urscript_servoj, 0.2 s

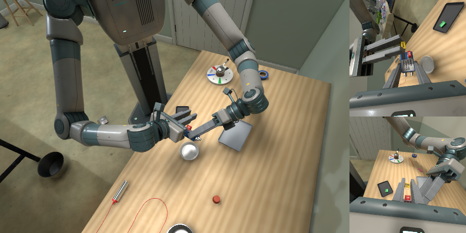R joints 47 26 -47 96 -79 78 -62, 541 21 196, -29 80 -53, 93 37 5, 19. L joints 44 23 -42 84 -84 80 -135, 601 0 147, -20 -82 -54, -22 57 -79, 44. Torso joints 781. Camera 892 -165 819, -51 17 -84, 45 89 -9
servoj([0.8148, 0.4588, -0.8212, 1.6725, -1.3717, 1.3678, -1.0766]) # right
rq_move(217) # right
servoj([0.7686, 0.4035, -0.7281, 1.4691, -1.4613, 1.4000, -2.3491]) # left
rq_move(167) # left
set_torso([0.781])

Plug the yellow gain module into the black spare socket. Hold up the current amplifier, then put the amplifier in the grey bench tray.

servoj([0.8390, 0.4261, -0.8023, 1.5392, -1.2978, 1.4318, -1.2293]) # right
rq_move(255) # right
servoj([0.7575, 0.4066, -0.6905, 1.4369, -1.4173, 1.3982, -2.4635]) # left
rq_move(187) # left
